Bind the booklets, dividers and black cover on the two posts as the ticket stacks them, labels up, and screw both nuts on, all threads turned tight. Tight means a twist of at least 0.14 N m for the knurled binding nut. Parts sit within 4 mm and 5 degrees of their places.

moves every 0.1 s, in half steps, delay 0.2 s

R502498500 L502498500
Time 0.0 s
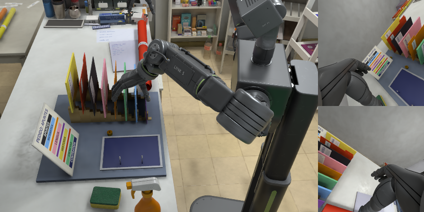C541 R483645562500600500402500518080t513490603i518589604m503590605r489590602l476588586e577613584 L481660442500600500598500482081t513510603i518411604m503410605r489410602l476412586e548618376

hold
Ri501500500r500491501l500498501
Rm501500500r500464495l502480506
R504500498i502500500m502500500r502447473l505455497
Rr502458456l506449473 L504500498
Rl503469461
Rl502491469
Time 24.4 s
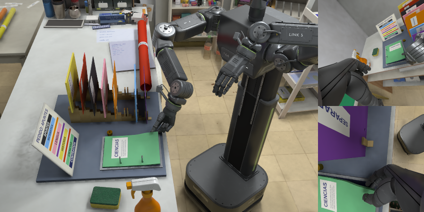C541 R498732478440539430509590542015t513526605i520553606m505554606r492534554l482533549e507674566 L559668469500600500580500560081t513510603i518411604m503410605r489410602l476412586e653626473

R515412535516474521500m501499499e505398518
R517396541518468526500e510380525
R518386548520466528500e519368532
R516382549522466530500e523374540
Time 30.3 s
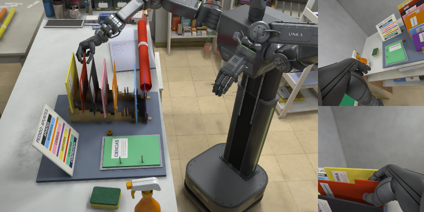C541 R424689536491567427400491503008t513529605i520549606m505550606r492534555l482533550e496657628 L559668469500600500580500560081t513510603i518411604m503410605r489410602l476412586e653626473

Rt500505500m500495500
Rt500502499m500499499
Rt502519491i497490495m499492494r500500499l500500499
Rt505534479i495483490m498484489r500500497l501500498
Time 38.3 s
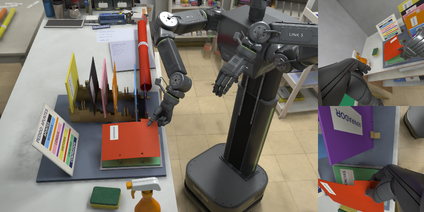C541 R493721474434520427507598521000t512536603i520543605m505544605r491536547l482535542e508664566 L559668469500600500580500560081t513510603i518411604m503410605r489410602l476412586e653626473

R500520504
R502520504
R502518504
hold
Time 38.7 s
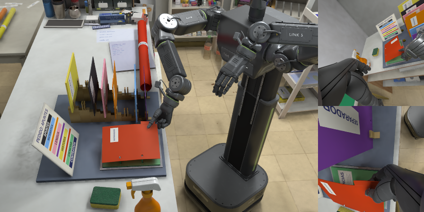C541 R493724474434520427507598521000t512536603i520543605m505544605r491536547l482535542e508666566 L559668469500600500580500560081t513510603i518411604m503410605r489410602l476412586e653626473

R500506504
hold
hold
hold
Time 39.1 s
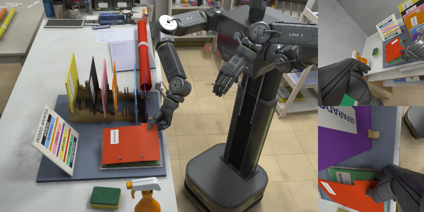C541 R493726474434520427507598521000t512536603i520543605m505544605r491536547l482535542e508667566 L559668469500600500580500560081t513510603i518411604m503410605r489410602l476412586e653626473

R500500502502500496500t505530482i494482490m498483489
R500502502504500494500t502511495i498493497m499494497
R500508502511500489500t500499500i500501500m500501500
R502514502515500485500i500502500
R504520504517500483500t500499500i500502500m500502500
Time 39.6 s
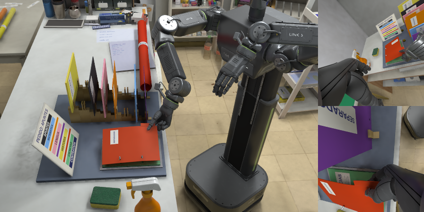C541 R493726474435523428509597522000t513534604i521543605m505544605r491536547l482535542e508667566 L559668469500600500580500560081t513510603i518411604m503410605r489410602l476412586e653626473

R507522507519500484500t500499500i500502500m500502500
R513520513515500487500t500495500i500506500m500506500r500499501l500500501
R519516518509500491500t500493500i499507500m500507500r501498503l501498502
R528510526m500505500r500499505l500499503
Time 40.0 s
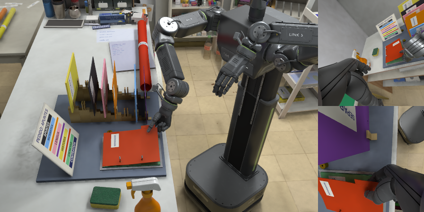C541 R493730474437535431517593532002t512532604i521546605m505547605r491536547l482535542e509669564 L559668469500600500580500560081t513510603i518411604m503410605r489410602l476412586e653626473

R534502531502500498500l501498504
R530490529502498502500t500499501r500500502l500499505
R520478524505494506500r500501503
R514458525509486511500e499460510
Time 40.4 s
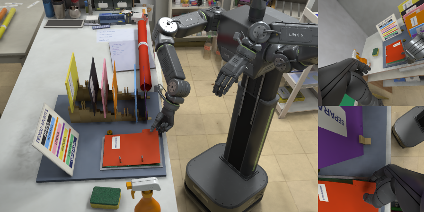C541 R498732478438539432520592534014t512526604i520553605m505553605r491534552l482533546e507668566 L559668469500600500580500560081t513510603i518411604m503410605r489410602l476412586e653626473

R512438529513480517500r500500502
R511416535514474521500
R513402541518468528500r500499501
R517392543520464530500l501500501
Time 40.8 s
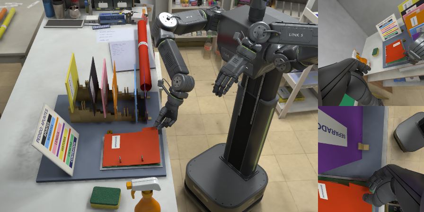C541 R500726481440539429513591539015t512526605i520553605m505553605r491535554l482532549e507663567 L559668469500600500580500560081t513510603i518411604m503410605r489410602l476412586e653626473

R514388545522464530500
R510388545522464530500r500500501
R498390546520466530500e516410553
R478396550520466530500e517410562
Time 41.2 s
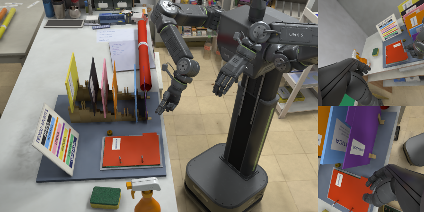C541 R503708487449538422488586549015t512526605i520553605m505553605r492534555l482532550e507648576 L559668469500600500580500560081t513510603i518411604m503410605r489410602l476412586e653626473

R455400555518468530500e510424575
R429406556518468528500e497448586
R409412559518470526500
R395416562518470526500
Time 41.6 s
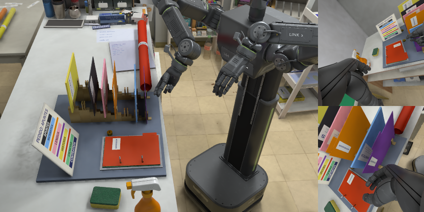C541 R499692495459538417465577553015t512526605i520553605m505553605r492534556l482532550e509635587 L559668469500600500580500560081t513510603i518411604m503410605r489410602l476412586e653626473

R388422563516472525500
R384430565516470525500
R382440567518470526500
R378452568518468528500
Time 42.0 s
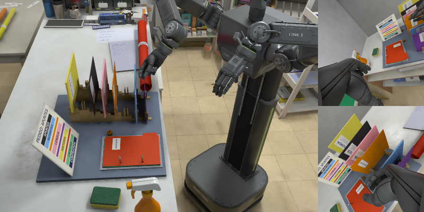C541 R483679504467542415446565553015t512526605i520553605m505553605r492534556l482532550e506633602 L559668469500600500580500560081t513510603i518411604m503410605r489410602l476412586e653626473

R374464570518468530500
R370474570518466530500
R368480571520466530500
R368482571520466530500
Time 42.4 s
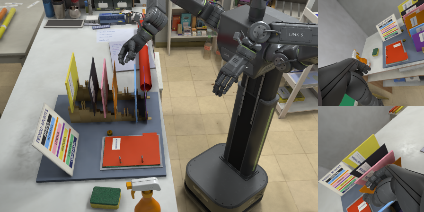C541 R463671514476546414428551547015t512526605i520553605m505553605r492534556l482532550e503637615 L559668469500600500580500560081t513510603i518411604m503410605r489410602l476412586e653626473

R368482571519466532500
R370484572519466532500
R372484570519466532500
R378490566519466532500
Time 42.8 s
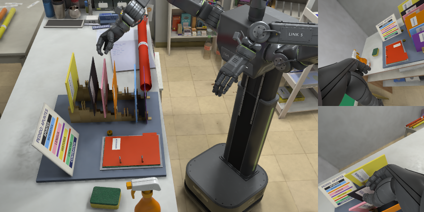C541 R442669525485552416413534536014t512526605i520553605m505553605r492534556l482532550e500644623 L559668469500600500580500560081t513510603i518411604m503410605r489410602l476412586e653626473

R389496559517466532500
R406510550517466532500
R424520540519466532500
R443528529518468530500
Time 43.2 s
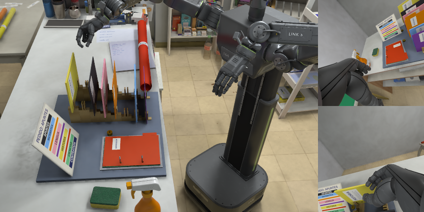C541 R423668535492559420404516521014t512526605i520553605m505553605r492534556l482532550e497650623 L559668469500600500580500560081t513510603i518411604m503410605r489410602l476412586e653626473

R458532521516472525500
R473528514512478521500
R483520509509484515500
R494512505
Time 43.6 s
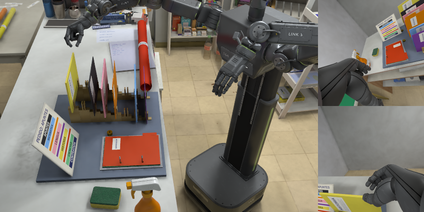C541 R413673540496566425400500505014t512526605i520553605m505553605r492534556l482532550e495656621 L559668469500600500580500560081t513510603i518411604m503410605r489410602l476412586e653626473

hold
R502502502502498502500
hold
hold
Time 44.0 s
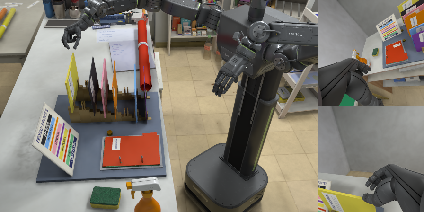C541 R411675541497568427400495499014t512526605i520553605m505553605r492534556l482532550e495658621 L559668469500600500580500560081t513510603i518411604m503410605r489410602l476412586e653626473

hold
R504504496
R505510492
R507524487
R507534483
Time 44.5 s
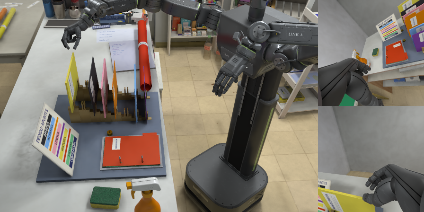C541 R411675541497568427400494499014t512526605i520553605m505553605r492534556l482532550e495658620 L559668469500600500580500560081t513510603i518411604m503410605r489410602l476412586e653626473

R508544479e497510488
R506546476e497510484
R506540478
R505530484
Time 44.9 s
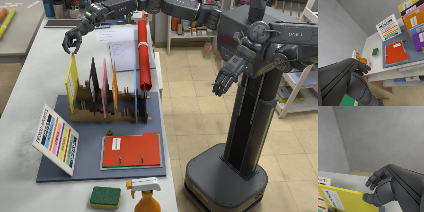C541 R412680538497568427400494499014t512526605i520553605m505553605r492534556l482532550e494659620 L559668469500600500580500560081t513510603i518411604m503410605r489410602l476412586e653626473

R505518490
hold
hold
Rt500504500i500497500m500498501
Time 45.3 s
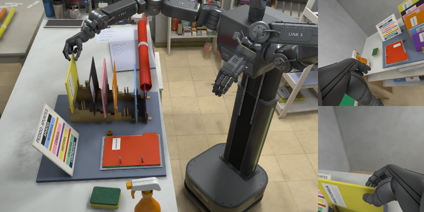C541 R412686535497568427400494499014t512526605i520553605m505553605r492534556l482532550e494661618 L559668469500600500580500560081t513510603i518411604m503410605r489410602l476412586e653626473

Rt500506500i500495500m500496501
Rt500506500i500495500m500495500
Rt500506500i500494500m500494500
Rt500506500i500494500m500494500
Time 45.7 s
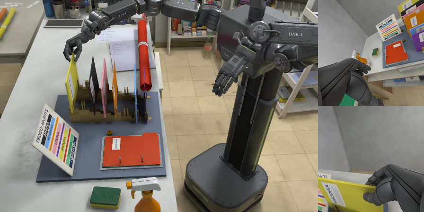C541 R412686535497568427400494499008t512530605i520550606m505551606r492534556l482532550e494661618 L559668469500600500580500560081t513510603i518411604m503410605r489410602l476412586e653626473

Rt500502499i500498499m500498499
Rt502520491i498491496m499492495r500500499l500501499
Rt505536478i496483491m499484489r500500497l500500498
Rt508544467i495477487m498479485
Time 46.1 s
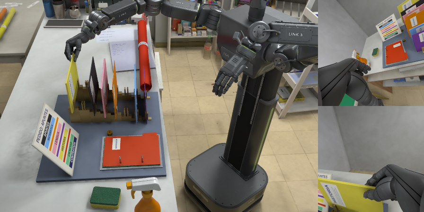C541 R412686535497568427400494499003t512531605i520546606m505547606r492534556l482532550e494661618 L559668469500600500580500560081t513510603i518411604m503410605r489410602l476412586e653626473

R504498502t508542468l501500498
Rt508541469i495476486m499479486r500500498l501500498
Rr500500498
Rr500500498l500500498
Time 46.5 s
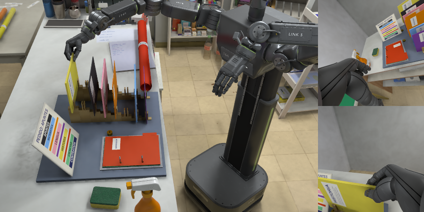C541 R412686535497568427400494499000t513535604i519547606m505547605r492534553l483533548e494661618 L559668469500600500580500560081t513510603i518411604m503410605r489410602l476412586e653626473

hold
Rr500500498l500500498
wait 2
R506498500r500501498l500501499
hold
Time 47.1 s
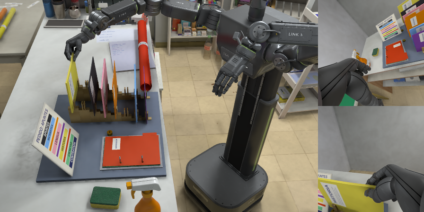C541 R412686535497568427400494499000t513534604i520546605m505547605r492534549l482533545e494661618 L559668469500600500580500560081t513510603i518411604m503410605r489410602l476412586e653626473

hold
hold
R504498500
Rr500501499l500501499
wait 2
R504490500
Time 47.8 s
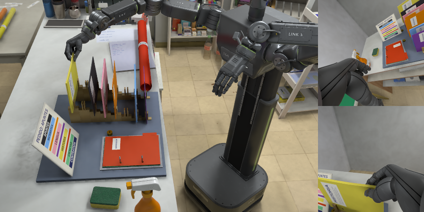C541 R413686535497568427400494499000t513535604i520546605m505547605r492535547l482535543e494661618 L559668469500600500580500560081t513510603i518411604m503410605r489410602l476412586e653626473

R504480500
R504460500498500500500
R504442500
R504416498494500500500
R504394496490500501500
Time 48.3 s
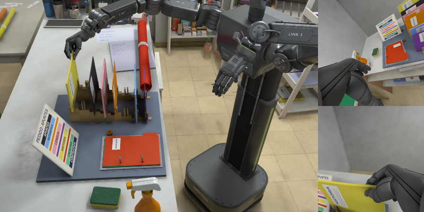C541 R412682535497568427400494499000t513534604i520546605m505547605r492535547l482535543e494659618 L559668469500600500580500560081t513510603i518411604m503410605r489410602l476412586e653626473

R504374494486500501500
R504362494482500499500
R509362493480502496500
R513370487478504496500
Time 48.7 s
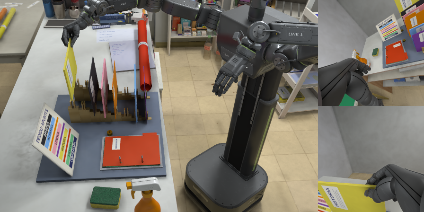C541 R412664534497563423400495499000t513534604i520546605m505547605r492535547l482535543e495654615 L559668469500600500580500560081t513510603i518411604m503410605r489410602l476412586e653626473

R526396480477506492500
R538424473475512486500
R555460462474518480500e515466517
R568490455470522473500e516466529
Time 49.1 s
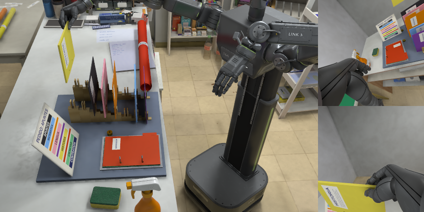C541 R415645531497553416400499503000t513534604i520546605m505547605r492535547l482535543e497648611 L559668469500600500580500560081t513510603i518411604m503410605r489410602l476412586e653626473

R578512450468524469500
R583524447469524467500
R585528445469524465500
R585530445469526465500
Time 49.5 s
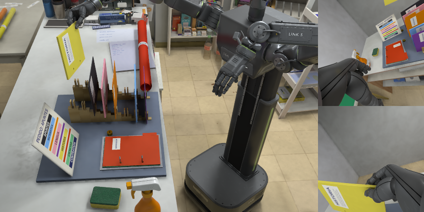C541 R426645522493540409402515515000t513535604i520546605m505547605r492535547l482535543e500643616 L559668469500600500580500560081t513510603i518411604m503410605r489410602l476412586e653626473

R587530445469526463500
R587530445469526463500
R587530443469526465500
R587532443469526465500
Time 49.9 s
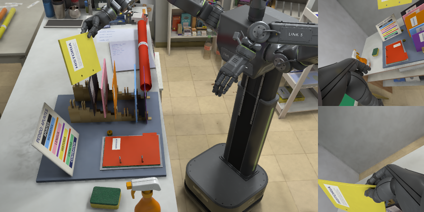C541 R439649513486526405410537524000t513534604i520546605m505547605r492535547l482535543e502638615 L559668469500600500580500560081t513510603i518411604m503410605r489410602l476412586e653626473

R587542443471526465500e507486458
R589552443471524465500
R591568441473524468500
R595580442472524470500
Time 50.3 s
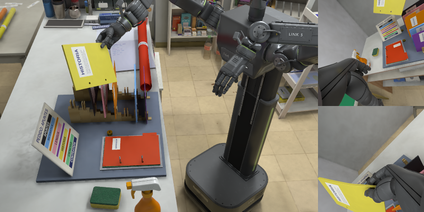C541 R452655503476514404423557528000t513534604i520546605m505547605r492535547l482535543e503636610 L559668469500600500580500560081t513510603i518411604m503410605r489410602l476412586e653626473

R595592440472522470500
R597596440472522472500e496528423
R597600440474522472500t508541470i494475485r499501500l500501500
R597600442474522472500
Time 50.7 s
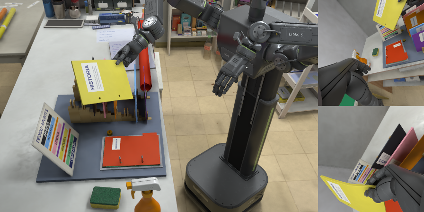C541 R467669494465505406437573528000t513534604i520546605m505547605r492535547l482535543e503639600 L559668469500600500580500560081t513510603i518411604m503410605r489410602l476412586e653626473

R597600442474522470500
R597600442474522470500
R593600443474522470500e516560401
R589598445474520472500
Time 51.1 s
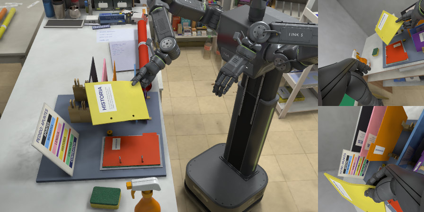C541 R482685484454499411453585524000t513534604i520546605m505546605r491536547l481536543e503646585 L559668469500600500580500560081t513510603i518411604m503410605r489410602l476412586e653626473

R574596454476518474500
R557594463478518476500
R532590477480516478500
R511586487482514480500
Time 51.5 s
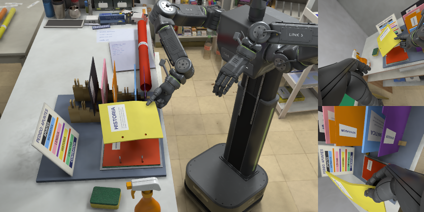C541 R494701475444496417468593516000t513534604i520546605m505546605r491536547l481536543e506657572 L559668469500600500580500560081t513510603i518411604m503410605r489410602l476412586e653626473

R498578496485512483500e502560478
R492570501487510485500e501550484
R492554503491508489500
R494538503493506493500
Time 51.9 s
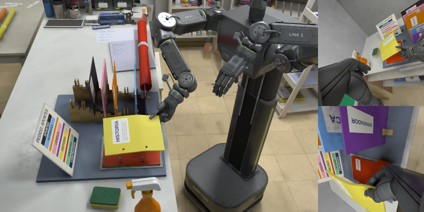C541 R494714473437494422479597510000t513534604i520546605m505546605r491536547l481536543e506667568 L559668469500600500580500560081t513510603i518411604m503410605r489410602l476412586e653626473

hold
hold
R500502504
hold
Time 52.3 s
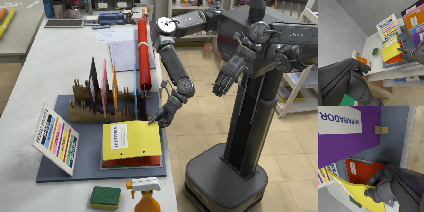C541 R493719473435494424482598507000t513534604i520546605m505546605r491536547l481536543e506670567 L559668469500600500580500560081t513510603i518411604m503410605r489410602l476412586e653626473

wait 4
R500498504
R498498504
hold
hold
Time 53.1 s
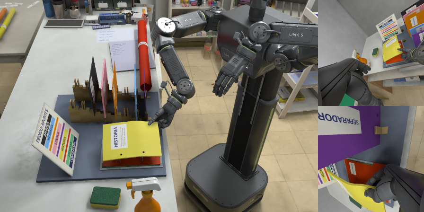C541 R493719473435494424482598507000t513534604i520546605m505546605r491536547l481536543e506670567 L559668469500600500580500560081t513510603i518411604m503410605r489410602l476412586e653626473

hold
hold
R502500506498502500500
R499504508498504500500
R499508508t506541470m498480487
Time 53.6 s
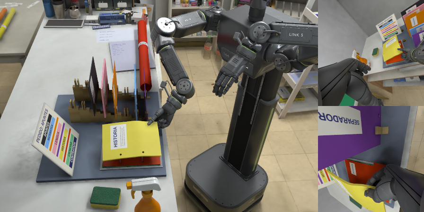C541 R493719473435494424482598507000t513534604i520546605m505546605r491536547l481536543e506670567 L559668469500600500580500560081t513510603i518411604m503410605r489410602l476412586e653626473

R497508508500504500500
R500506506
hold
hold
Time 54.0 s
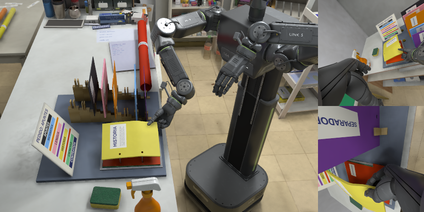C541 R493721474433494426483598507000t512534604i520546605m505546605r491536547l481536543e506671567 L559668469500600500580500560081t513510603i518411604m503410605r489410602l476412586e653626473

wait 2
R500500504
R500506504
R500512504
R502516504
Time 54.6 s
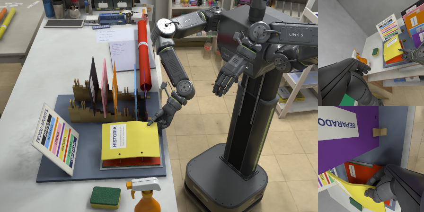C541 R493721474433494426483598508000t512534604i520546605m505546605r491536547l481536543e506671567 L559668469500600500580500560081t513510603i518411604m503410605r489410602l476412586e653626473

R502518502
R502516502502500498500
R504512502506502495500
R504510502513504491500
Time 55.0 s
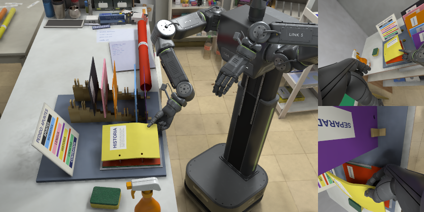C541 R493724474433494426483598508000t512534604i520546605m505546605r491536547l481536543e506674566 L559668469500600500580500560081t513510603i518411604m503410605r489410602l476412586e653626473

R506506500515504489500
R504502500513504491500
hold
hold
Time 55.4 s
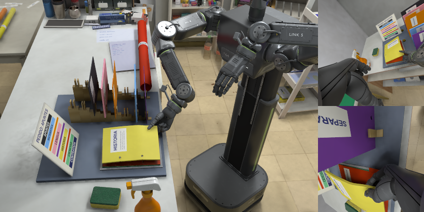C541 R493726474432502427488598515000t512534604i520546605m505546605r491536547l481536543e507673565 L559668469500600500580500560081t513510603i518411604m503410605r489410602l476412586e653626473

hold
hold
R500500504502500498500t505533480i496480489m499484491
R500502504504500494500t501512495i499493497m499494497
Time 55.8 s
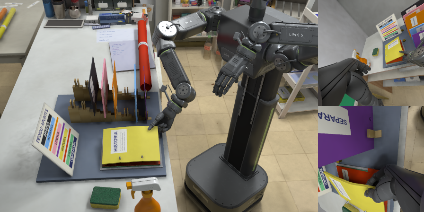C541 R493726474431505428490598517000t512534604i520546605m505546605r491536547l481536543e508673565 L559668469500600500580500560081t513510603i518411604m503410605r489410602l476412586e653626473

R500506502511500489500t500499500i500501500m501500500
R500510502517500483500m501502500
R500512502522500480500t500500499i500502500
R502510502524500476500t500499499i500502500m500503500
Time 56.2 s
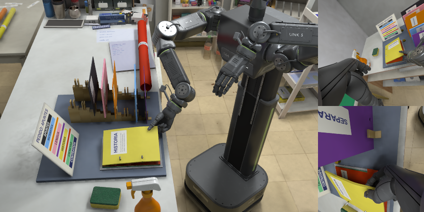C541 R493727474431511428493598521003t512531605i520547605m505547605r491536547l481536543e508673564 L559668469500600500580500560081t513510603i518411604m503410605r489410602l476412586e653626473

R504510504526500476500t500494500i500505500m500506500r500499501l500499501
R508508505524498476500i500506499m500507500r500500503l500500502
R513506511520498482500i500506499m500505500r500498505l500499503
R519504518513500487500r500499503l501498505
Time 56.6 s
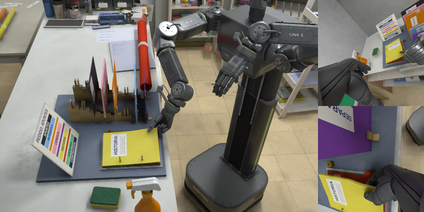C541 R493730474434529431505594534011t512528604i520552606m505552605r491536548l481535544e509673563 L559668469500600500580500560081t513510603i518411604m503410605r489410602l476412586e653626473

R526502524i500501500m500503501r501498503
R532498531504500496500i500498501r501499503l500500502e496484506
R528490528504498500500i500497501m500504501l500500501e495480508
R520478524506494504500r500500502l500500501
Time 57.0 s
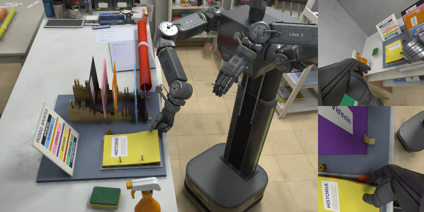C541 R496731476436538433512591541017t512525604i520556605m505554605r492534553l482533548e509672564 L559668469500600500580500560081t513510603i518411604m503410605r489410602l476412586e653626473

R514456523507486511500
R514434529511480517500m500499500
R515412535516472521500m500498500e500416524
R517398541520468526500m500496500e508396527
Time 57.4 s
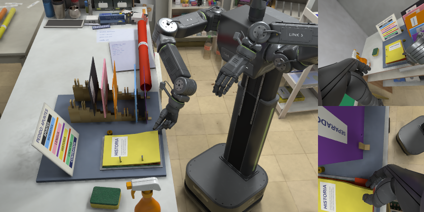C541 R500727480438539431507590544017t512525604i520553606m506558606r492533555l482533549e507667566 L559668469500600500580500560081t513510603i518411604m503410605r489410602l476412586e653626473

R516388545522466528500e519378532
R516384547524464530500e525380538
R512388551524464530500e530382545
R508394555524464530500e530392555
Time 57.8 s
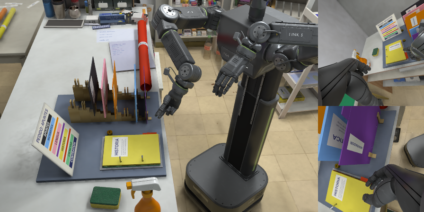C541 R503711486446538425487584552016t512525604i520553606m505554606r492533555l482533549e509649571 L559668469500600500580500560081t513510603i518411604m503410605r489410602l476412586e653626473

R497404564524464530500e521410568
R488416571524464530500e518418578
R479428581524464530500e517424588
R473438584524464530500e512438595
